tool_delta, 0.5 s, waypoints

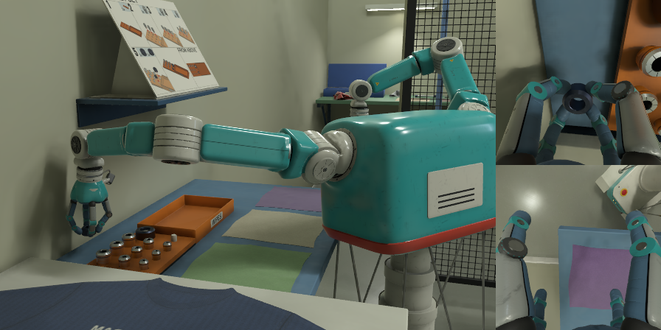R 370 345 1709, 0 100 0, -86 0 -52, 126, tips 0 -73 123, 72 0 123, 0 72 123, -72 0 123. L -390 421 1187, -10 99 4, 89 7 46, 28, tips 0 20 123, 21 0 123, 0 -21 123, -20 0 123. Base. Camera 488, 0 22 98, 100 1 0

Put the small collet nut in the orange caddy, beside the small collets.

R500500500500500500500 L478581487500500500485t500488495i482500492m501517493r515500493 B500500500
